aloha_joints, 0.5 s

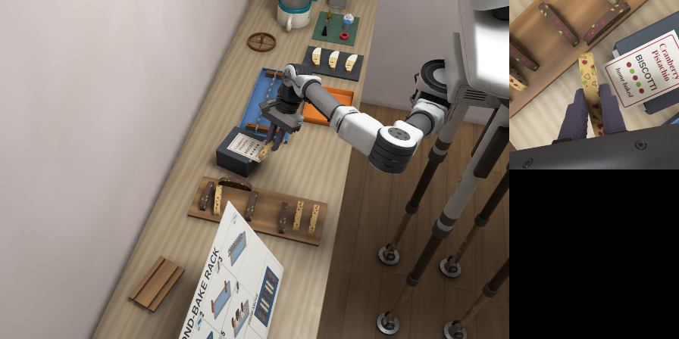R joints -71 109 87 124 95 90 -111, 677 125 994, 21 34 -92, 85 -53 0, 16. Torso joints 641. Base. Camera 573 1127 2107, 10 -63 -77, -98 -18 2
[-1.240, 1.901, 1.522, 2.162, 1.655, 1.578, -1.944, 0.14, 0.641, 0.000, 0.000, 0.000]

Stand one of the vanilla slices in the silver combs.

[-0.959, 1.909, 1.494, 2.184, 1.641, 1.559, -1.864, 0.12, 0.642, 0.000, 0.000, 0.000]
